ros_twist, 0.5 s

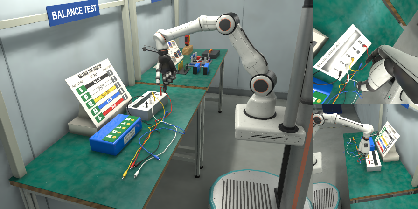R 633 -80 172, -3 71 -71, -18 -70 -69, 59, tips 21 12 177, 21 121 178, 8 62 105, -14 57 94, -30 55 85. Base. Camera 229 1411 756, 26 -87 -42, -96 -26 -5

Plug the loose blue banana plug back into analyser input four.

twist: {linear: {x: -0.055, y: 0.025, z: -0.007}, angular: {x: -0.40, y: 0.49, z: -0.86}}
gripper: {position: 0.059}
thumb: {thumb_x: 0.000, thumb_y: 0.000, thumb_z: 0.000}
index: {index_x: 0.000, index_y: 0.000, index_z: 0.000}
middle: {middle_x: 0.000, middle_y: 0.000, middle_z: 0.000}
ring: {ring_x: 0.000, ring_y: 0.000, ring_z: 0.000}
little: {little_x: 0.000, little_y: 0.000, little_z: 0.000}
cmd_vel: {linear: {x: 0.000, y: 0.000}, angular: {z: 0.000}}
